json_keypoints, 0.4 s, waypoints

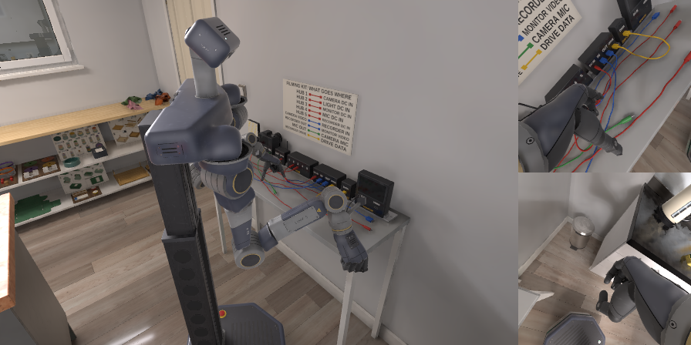R 429 -186 109, -4 22 -97, 46 -86 -21, 6, tips 17 32 106, 18 62 108, 6 43 74, -10 40 66, -22 39 59. L 250 434 82, 1 -7 -100, -99 -17 0, 70, tips 15 12 123, 17 -102 125, 6 -43 77, -10 -40 66, -22 -40 59. Base. Camera 137 -831 835, 3 87 -49, 100 -6 -5
{"right": {"points": [434.0, -212.3, 226.2, 423.1, -174.8, 111.9, 435.0, -197.1, 106.4], "thumb": [17.1, 31.9, 106.1], "index": [18.0, 62.4, 108.3], "middle": [5.8, 43.4, 73.6], "ring": [-9.9, 40.3, 65.7], "little": [-21.5, 38.9, 59.5]}, "left": {"points": [249.0, 442.7, 202.1, 205.8, 426.1, 82.5, 294.5, 441.5, 82.3], "thumb": [14.8, 12.2, 123.0], "index": [16.7, -102.1, 125.0], "middle": [5.7, -43.5, 77.3], "ring": [-9.7, -39.9, 65.8], "little": [-21.6, -39.5, 59.4]}, "base": [0.0, 0.0, 0.000]}

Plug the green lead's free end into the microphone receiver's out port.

{"right": {"points": [433.6, -213.4, 226.0, 423.2, -175.8, 111.8, 434.7, -197.9, 106.3], "thumb": [16.4, 31.8, 106.0], "index": [17.9, 61.9, 108.2], "middle": [5.7, 43.6, 73.9], "ring": [-10.0, 39.3, 64.7], "little": [-21.3, 38.8, 59.5]}, "left": {"points": [249.0, 442.6, 183.0, 216.0, 427.8, 63.4, 284.4, 439.6, 63.2], "thumb": [14.9, -3.7, 124.5], "index": [15.0, -89.4, 124.4], "middle": [6.2, -43.7, 74.1], "ring": [-9.7, -40.1, 65.2], "little": [-21.1, -39.5, 58.7]}, "base": [0.4, 0.1, -0.001]}
